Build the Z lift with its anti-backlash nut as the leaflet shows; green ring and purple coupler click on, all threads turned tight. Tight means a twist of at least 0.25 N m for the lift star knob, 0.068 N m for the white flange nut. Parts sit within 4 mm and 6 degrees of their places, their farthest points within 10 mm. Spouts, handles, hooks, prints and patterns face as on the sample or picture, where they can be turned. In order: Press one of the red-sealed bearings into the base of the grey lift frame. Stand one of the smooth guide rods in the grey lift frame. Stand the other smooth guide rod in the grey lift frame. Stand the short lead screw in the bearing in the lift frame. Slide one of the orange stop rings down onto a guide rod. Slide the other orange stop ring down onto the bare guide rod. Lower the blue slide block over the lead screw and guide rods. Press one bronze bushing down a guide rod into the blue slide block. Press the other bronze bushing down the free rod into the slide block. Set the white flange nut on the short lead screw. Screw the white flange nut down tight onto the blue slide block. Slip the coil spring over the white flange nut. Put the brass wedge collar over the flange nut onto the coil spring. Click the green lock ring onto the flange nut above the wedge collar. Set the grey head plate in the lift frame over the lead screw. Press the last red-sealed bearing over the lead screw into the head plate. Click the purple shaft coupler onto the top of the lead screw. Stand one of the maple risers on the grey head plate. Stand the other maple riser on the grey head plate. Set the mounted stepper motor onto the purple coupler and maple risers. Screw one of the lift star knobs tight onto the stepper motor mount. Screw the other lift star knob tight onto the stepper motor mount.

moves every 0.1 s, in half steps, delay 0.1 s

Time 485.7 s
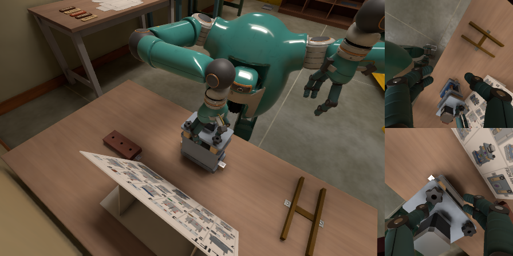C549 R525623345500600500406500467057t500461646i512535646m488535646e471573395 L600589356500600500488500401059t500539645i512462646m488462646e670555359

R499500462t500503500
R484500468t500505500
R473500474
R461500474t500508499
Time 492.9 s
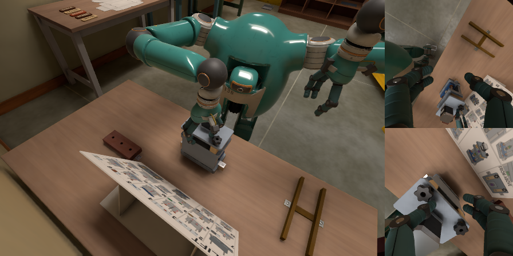C549 R519624347500600500405500468050t500468645i512535646m488535646e466573399 L600589356500600500488500401059t500539645i512462646m488462646e670555359

R536500481t500495500
R527500469t500496500
R512500462
R497500463t500503500
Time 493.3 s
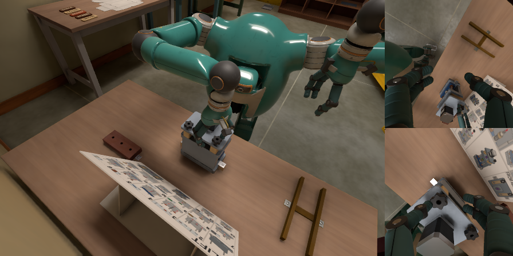C549 R526624342500600500405500468058t500459646i512535646m488535646e473573394 L600589356500600500488500401059t500539645i512462646m488462646e670555359

R485498469t500504500
R473498474t500506499
R461500474t500508499
R452500479t500510499
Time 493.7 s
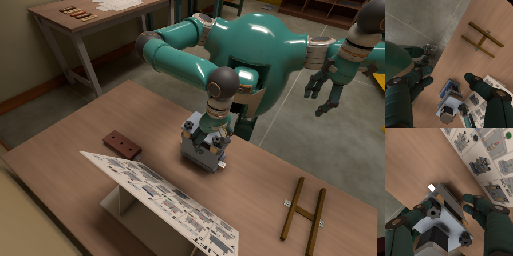C549 R522623336500600500405500468057t500460645i512535646m488535646e474573393 L600589356500600500488500401059t500539645i512462646m488462646e670555359

R448500502
R453500528t500501500
R479502548t500498500
R507500555
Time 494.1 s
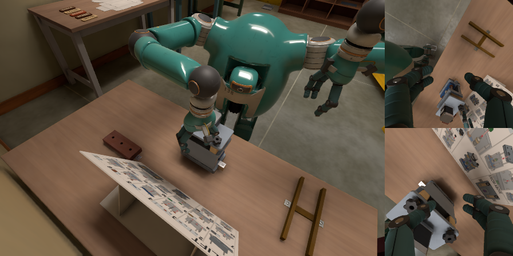C549 R513624339500600500405500469051t500466645i512535646m488535646e468574397 L600589356500600500488500401059t500539645i512462646m488462646e670555359

R525500540e491492510
R535500519e507492495
R532500505
R523502500
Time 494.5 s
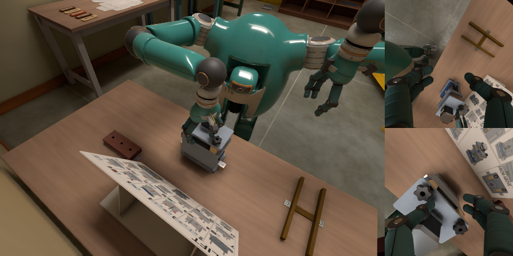C549 R519624347500600500405500468053t500465645i512535646m488535646e466573399 L600589356500600500488500401059t500539645i512462646m488462646e670555359

R514498497t500498501
hold
hold
R503500497t500496501
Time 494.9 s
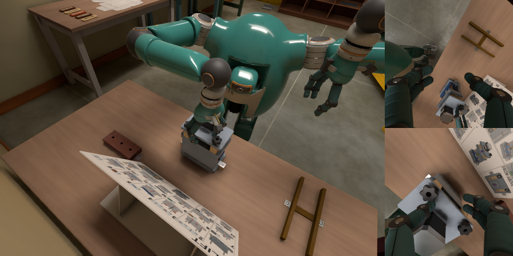C549 R520624347500600500405500468052t500466645i512535646m488535646e467573398 L600589356500600500488500401059t500539645i512462646m488462646e670555359

hold
hold
Rt500497500
R507500495
R511502496t500497500
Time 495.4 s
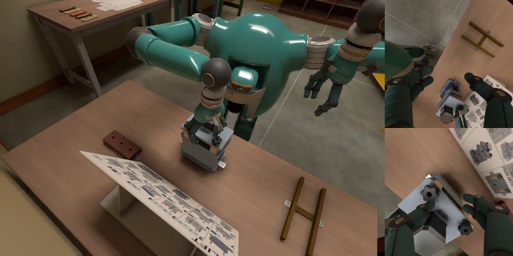C549 R521624347500600500405500468054t500464646i512535646m488535646e467573398 L600589356500600500488500401059t500539645i512462646m488462646e670555359

R514502497
R513502495
R511502494
R510500492t500500499
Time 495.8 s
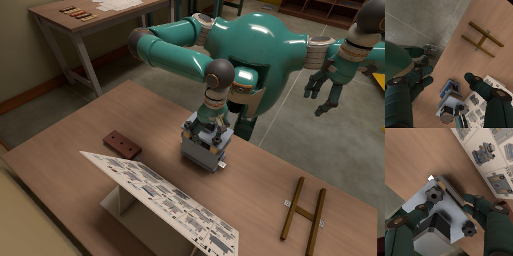C549 R523624346500600500405500468056t500462646i512535646m488535646e469573397 L600589356500600500488500401059t500539645i512462646m488462646e670555359

R509500490t500501499
R507500491
R507500489t500502500
R505500490t500503500
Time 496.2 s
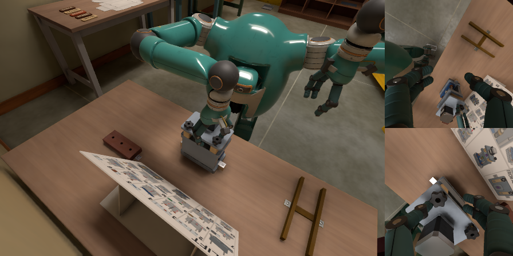C549 R525624345500600500405500468057t500461645i512535646m488535646e471573395 L600589356500600500488500401059t500539645i512462646m488462646e670555359

R504500488t500504500
R502500489
R500500487t500505500
R500500487
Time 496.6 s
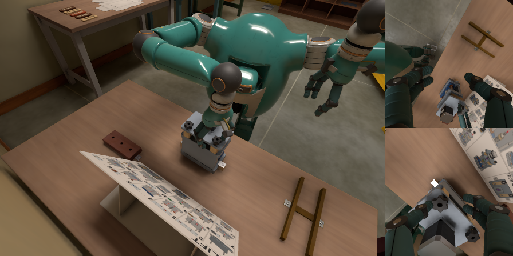C549 R527624343500600500405500468056t500461645i512535646m488535646e473573394 L600589356500600500488500401059t500539645i512462646m488462646e670555359

R497500486t500506500
R493500488
R491500488t500506500
R492500490
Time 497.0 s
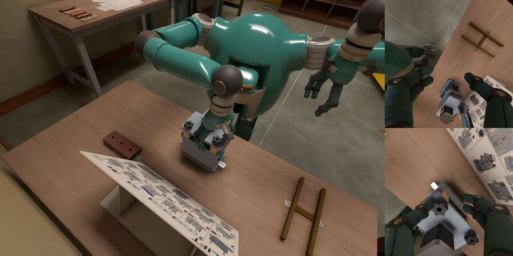C549 R526624340500600500405500468056t500461646i512535646m488535646e474573393 L600589356500600500488500401059t500539645i512462646m488462646e670555359

R490500491t500507499
R488500491t500508499
R487500494
R485500495
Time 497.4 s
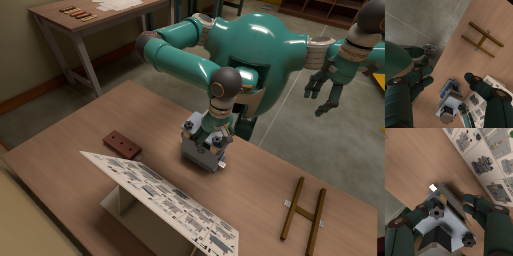C549 R525624338500600500405500468055t500463646i512535646m488535646e475573393 L600589356500600500488500401059t500539645i512462646m488462646e670555359

R484502497t500507499
R483502500
R484500502
R487500500t500501499
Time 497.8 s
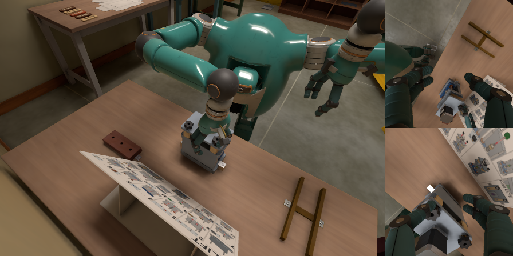C549 R522624337500600500405500469049t500468645i512535646m488535646e474573394 L600589356500600500488500401059t500539645i512462646m488462646e670555359

R487500500t500499499
R488500502t500498500
R489500504t500497500
R489500506t500497501
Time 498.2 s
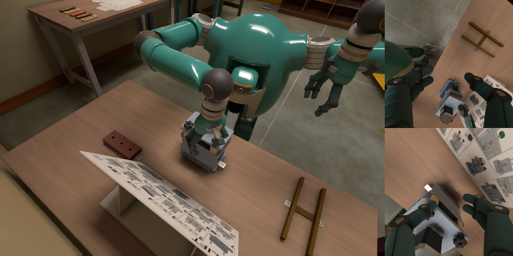C549 R520624336500600500405500469050t500468645i512535646m488535646e472573394 L600589356500600500488500401059t500539645i512462646m488462646e670555359

R489500506t500496501
R490500508t500496501
R493500509
R493500509t500496500
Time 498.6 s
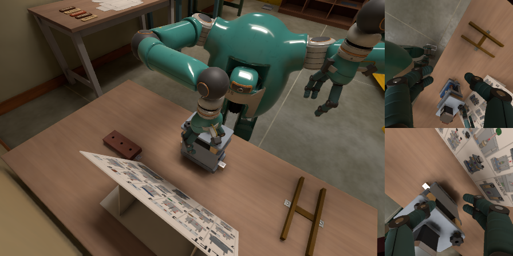C549 R518624338500600500405500469052t500466645i512535646m488535646e470573396 L600589356500600500488500401059t500539645i512462646m488462646e670555359

R495502510
R495502510
R496500512t500496501
R498500513t500496501
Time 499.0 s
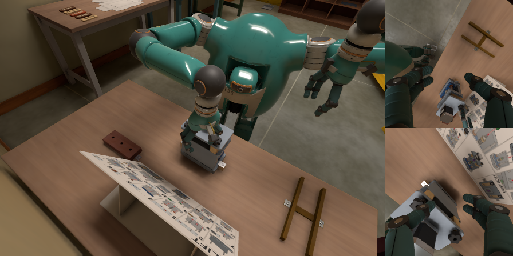C549 R516624339500600500405500469053t500465645i512535646m488535646e469573397 L600589356500600500488500401059t500539645i512462646m488462646e670555359

R500500513t500496501
R502500512
R505500513
R507500512t500495500
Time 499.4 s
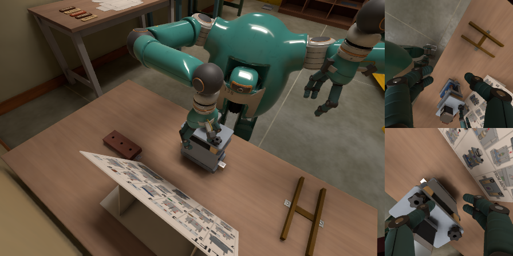C549 R516624342500600500405500469052t500465646i512535646m488535646e466573399 L600589356500600500488500401059t500539645i512462646m488462646e670555359

R509500512
R510500509t500494500
R509500507
R511500507
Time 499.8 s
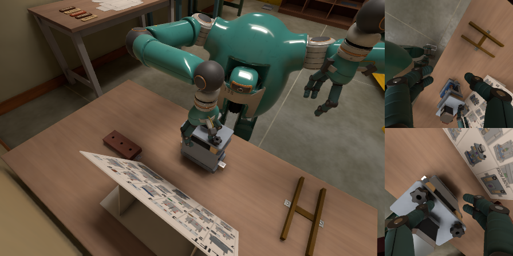C549 R517624345500600500405500468055t500463645i512535646m488535646e466573399 L600589356500600500488500401059t500539645i512462646m488462646e670555359

R510500505
R512498504t500497501
R514498503
R515500501t500497501
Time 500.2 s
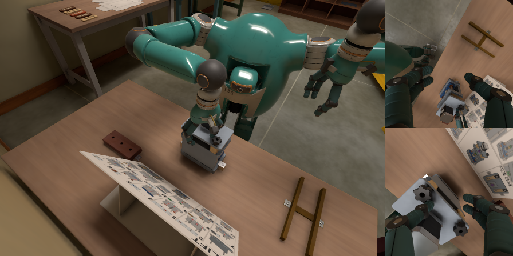C549 R518624346500600500405500468055t500463645i512535646m488535646e466573399 L600589356500600500488500401059t500539645i512462646m488462646e670555359

R517500500
R516500498
R518498496t500496500
R518498496
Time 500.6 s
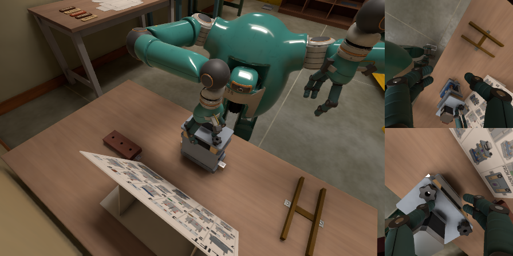C549 R520624347500600500405500468053t500465646i512535646m488535646e467573399 L600589356500600500488500401059t500539645i512462646m488462646e670555359

R517498494
R518498491t500494500
R519498489
R502500499500500500500
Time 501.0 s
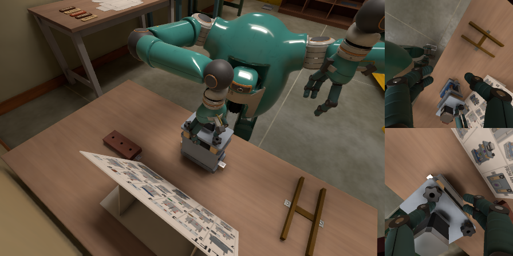C549 R522624347500600501405500468051t500466645i512535646m488535646e469573397 L599589356500600500488500401059t500539645i512462646m488462646e670555359

Rt500492501
hold
R501498497t500499500
Rt500501500
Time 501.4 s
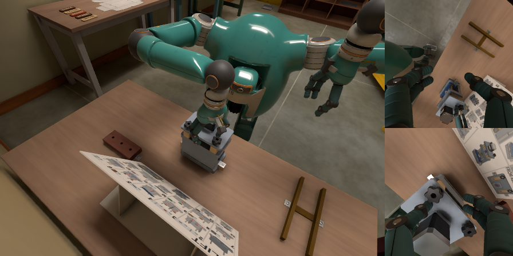C549 R523624347500600501405500467058t500460646i512535646m488535646e468573397 L600589356500600500488500401059t500539645i512462646m488462646e670555359

Rt500502500
Rt500503500
R502498506497502499500t500504499
R504498516
